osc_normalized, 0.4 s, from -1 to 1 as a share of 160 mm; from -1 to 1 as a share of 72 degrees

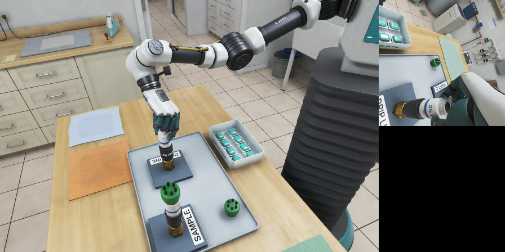R 548 -486 176, 33 -3 -94, 10 99 0, 19, tips 14 23 124, 15 68 125, 6 45 63, -10 43 56, -22 42 51. Base. Camera 970 -123 656, -65 -42 -64, -51 86 -5

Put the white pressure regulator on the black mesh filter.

[0.004, 0.000, -0.006, -0.005, 0.002, -0.178, 0.92, 0.000, 0.000, 0.000, 0.000, 0.000, 0.000, 0.000, 0.000, 0.000, 0.000, 0.000, 0.000, 0.000, 0.000, 0.000, 0.000, 0.000, 0.000]
